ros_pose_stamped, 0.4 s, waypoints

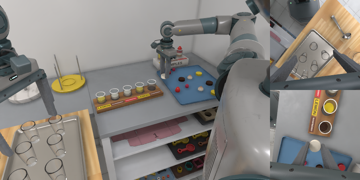R 381 -606 119, 0 0 -100, 72 -69 0, 41. L 551 112 315, 0 0 -100, 0 100 0, 128. Base. Camera 182 308 637, 33 -76 -56, -93 -37 -4
right_pose: {position: {x: 0.3814, y: -0.6057, z: 0.1188}, orientation: {x: -0.920, y: -0.393, z: 0.002, w: 0.002}}
right_gripper: {position: 0.0409}
left_pose: {position: {x: 0.5513, y: 0.1122, z: 0.3148}, orientation: {x: 0.000, y: -1.000, z: -0.001, w: 0.000}}
left_gripper: {position: 0.1280}
base: {forward: 0.0000, left: 0.0000, turn_left: 0.000}

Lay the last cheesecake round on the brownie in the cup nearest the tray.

right_pose: {position: {x: 0.4488, y: -0.5789, z: 0.1076}, orientation: {x: -0.920, y: -0.393, z: 0.000, w: 0.000}}
right_gripper: {position: 0.0395}
left_pose: {position: {x: 0.5514, y: 0.1122, z: 0.3147}, orientation: {x: 0.000, y: -1.000, z: 0.000, w: 0.000}}
base: {forward: 0.0000, left: 0.0001, turn_left: 0.000}
